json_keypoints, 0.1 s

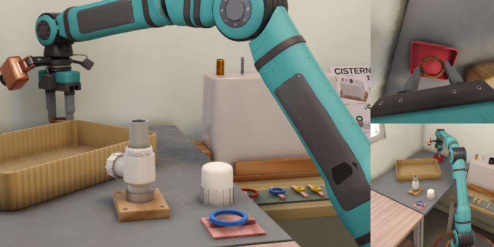R 664 -655 57, 0 0 -100, -64 77 0, 58. Camera 662 829 326, -21 -96 -19, -98 21 0
{"arm": {"points": [663.9, -655.4, 176.8, 688.6, -684.7, 56.6, 639.1, -625.1, 56.9]}}

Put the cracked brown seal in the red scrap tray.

{"arm": {"points": [664.1, -654.9, 174.8, 685.6, -680.3, 54.7, 642.5, -628.5, 54.9]}}
